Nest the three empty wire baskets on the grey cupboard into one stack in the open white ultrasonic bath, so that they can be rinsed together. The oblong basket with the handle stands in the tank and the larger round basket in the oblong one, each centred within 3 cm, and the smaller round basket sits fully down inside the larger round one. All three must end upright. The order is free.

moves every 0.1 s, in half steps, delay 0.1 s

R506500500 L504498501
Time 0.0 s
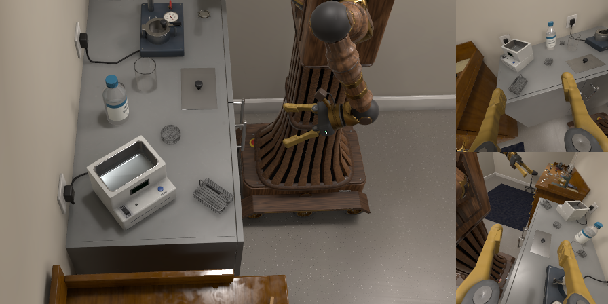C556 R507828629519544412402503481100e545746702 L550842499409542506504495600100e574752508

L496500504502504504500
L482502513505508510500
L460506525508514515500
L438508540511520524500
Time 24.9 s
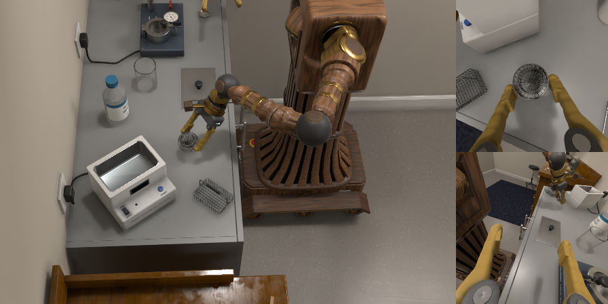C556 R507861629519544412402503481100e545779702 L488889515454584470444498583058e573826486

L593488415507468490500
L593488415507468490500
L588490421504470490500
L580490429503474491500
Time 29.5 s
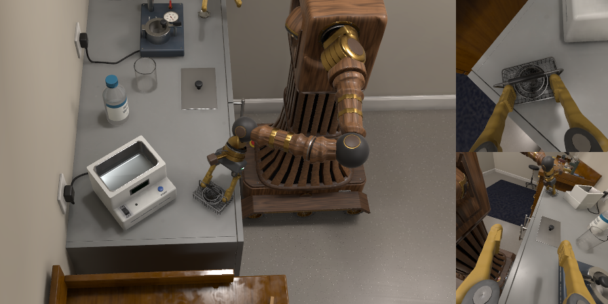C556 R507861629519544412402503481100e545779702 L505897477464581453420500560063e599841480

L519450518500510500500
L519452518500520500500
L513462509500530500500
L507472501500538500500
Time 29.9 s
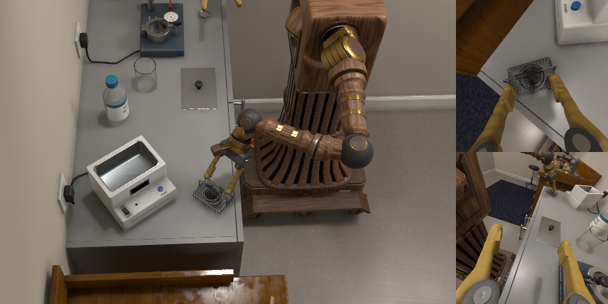C556 R507861629519544412402503481100e545779702 L507889480462581455423500564063e603843480

L501480496499542501500
L500484494499544501500
L500484494500546503500
L500484494501546501469
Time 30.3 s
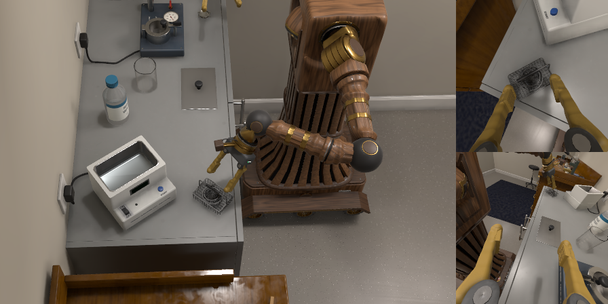C556 R507861629519544412402503481100e545779702 L507885480452580465441500581063e611849481

L500484494501546501500
L501484496500544503500
L501484496500544503500
L501486496499544501500
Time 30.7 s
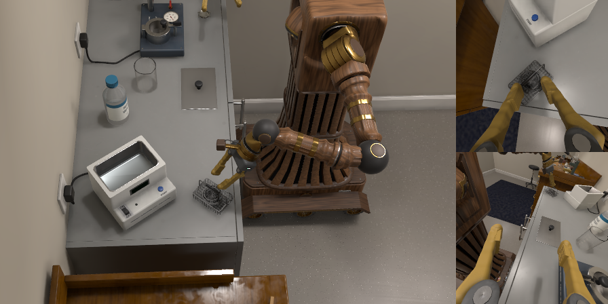C556 R507861629519544412402503481100e545779702 L507883479444580478462499593034e616853482

L500486494499546501500
L501488493499546501500
L501488493501546501500
L501490493501546501500
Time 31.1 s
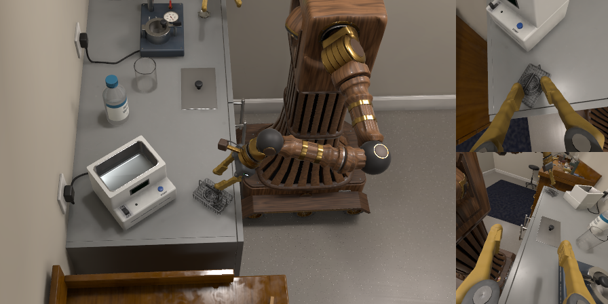C556 R507861629519544412402503481100e545779702 L506881478439579496492500600032e617854483

L501492493500544500500
L501492493499544501500
L503492491499546501500
L503492491500546503500
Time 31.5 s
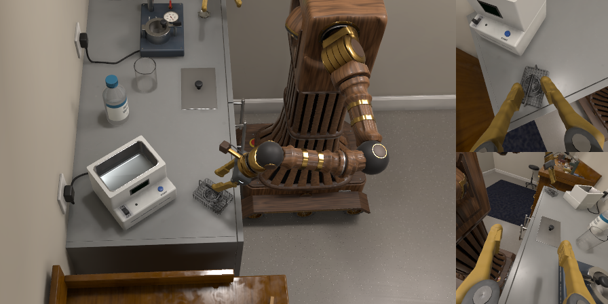C556 R507861629519544412402503481100e545779702 L506880476440579512519499598032e615853482

L504496490501546501500
L503494491501544501500
L503496491499540501500
L504494493499536501500
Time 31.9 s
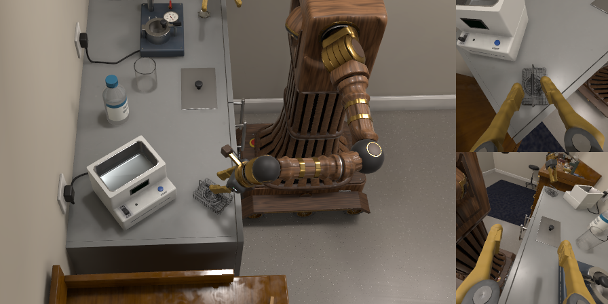C556 R507861629519544412402503481100e545779702 L506879474444579527543499591032e611850481

L506496497499524501500
hold
hold
hold
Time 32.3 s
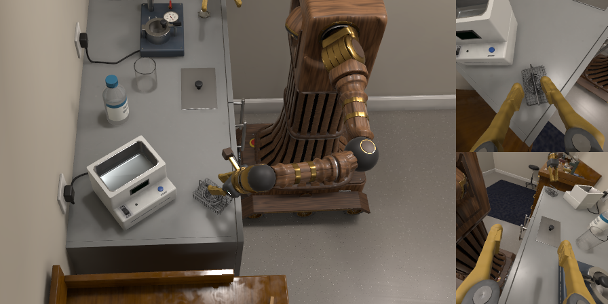C556 R507861629519544412402503481100e545779702 L506878473450578536559500581032e607846480

hold
hold
L504500504
hold
hold
L504498504
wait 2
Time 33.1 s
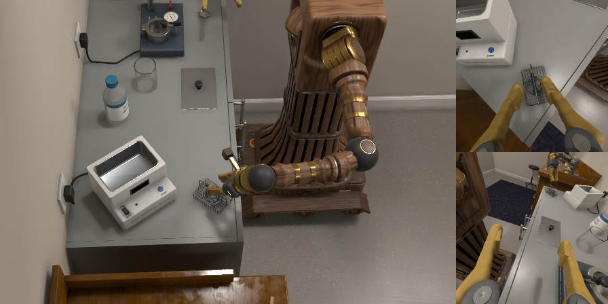C556 R507861629519544412402503481100e545779702 L506879473450578536559501580032e607846480

L502512507
L498526511
L495540514
L493544513503502500500
L495542512
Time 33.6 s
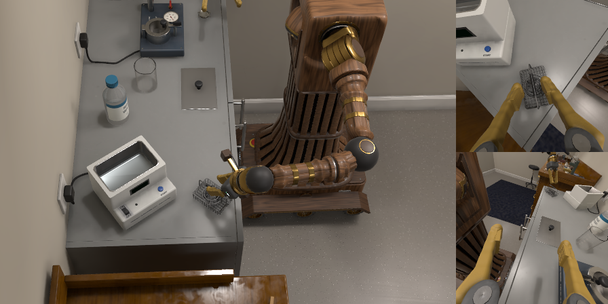C556 R507861629519544412402503481100e545779702 L505882474450578537559500580032e607846480

L496534510
L500520508500500500500
L503508506
hold
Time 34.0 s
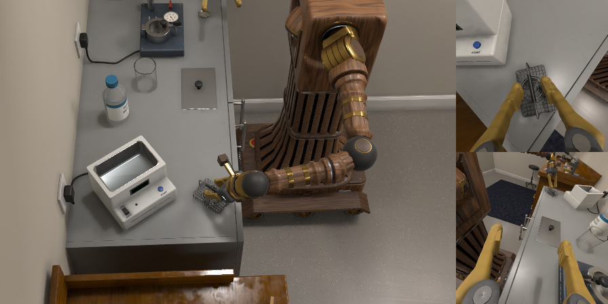C556 R507861629519544412402503481100e545779702 L503889475450578538560499580032e605846480

L504498504500500500468
hold
hold
L507496504
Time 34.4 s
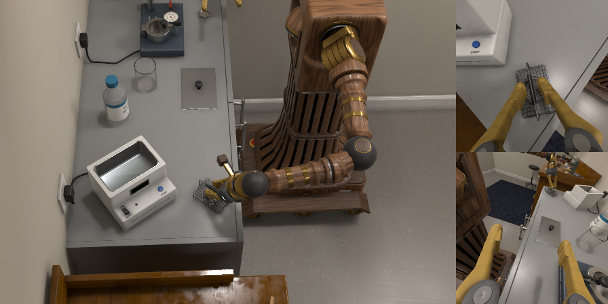C556 R507861629519544412402503481100e545779702 L503890476450578537560500580012e605845480

hold
hold
L506494503
L504480504
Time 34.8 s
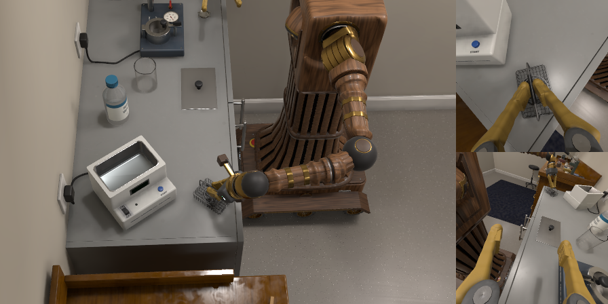C556 R507861629519544412402503481100e545779702 L503890476450578537560500580005e605846480

L504460504
L499432504500496500500
L493412504500488500500
L479404505500476500500
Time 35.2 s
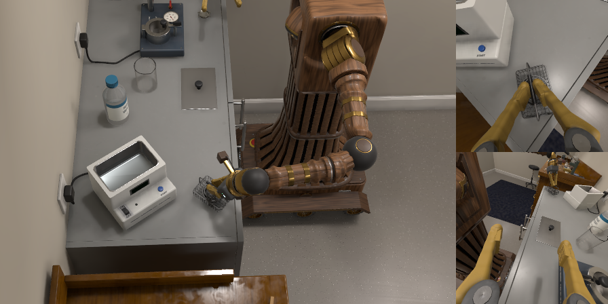C556 R507861629519544412402503481100e545779702 L503885476450578537559500581005e605845480

L470404505500466500500
L462406506500460500500
L459410506501456501500
L456416506501454501500
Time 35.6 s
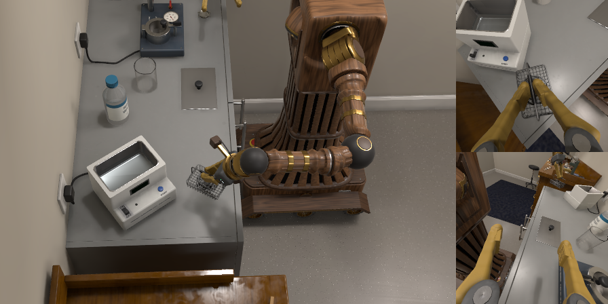C556 R507861629519544412402503481100e545779702 L497869476445579527544500590005e603842480

L454424506500454503500
L448434506499456501500
L442444506500456500500
L435456508500456500500
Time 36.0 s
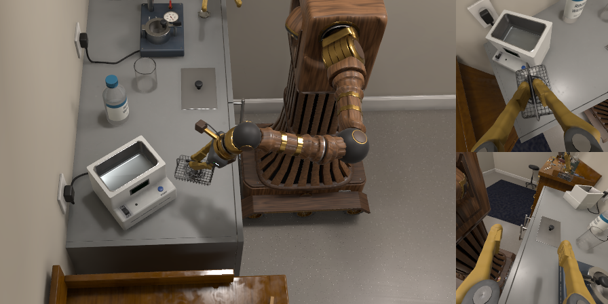C556 R507861629519544412402503481100e545779702 L488855476439578511517500598005e597835480

L430466508500454500500e408426526
L424478511499454501500
L418488511499454501500
L414498513499456501500
